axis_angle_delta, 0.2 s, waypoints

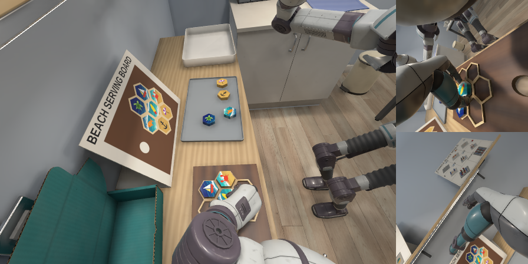R 679 -237 489, 74 67 3, 66 -74 11, 119, tips 21 -14 152, 30 130 154, 6 130 155. L 746 300 46, 26 -46 -85, 87 50 0, 28, tips 21 -24 153, 22 -90 155, 9 -55 79. Camera 771 471 571, 10 -61 -78, -99 -2 -11

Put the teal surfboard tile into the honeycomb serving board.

right position: 0.0 0.0 0.0
left position: 0.0 0.0 -0.4; gripper: 1.2; thumb: 0.0 -1.0 -0.2; index: 0.1 0.9 -0.2; middle: 0.0 0.0 0.0
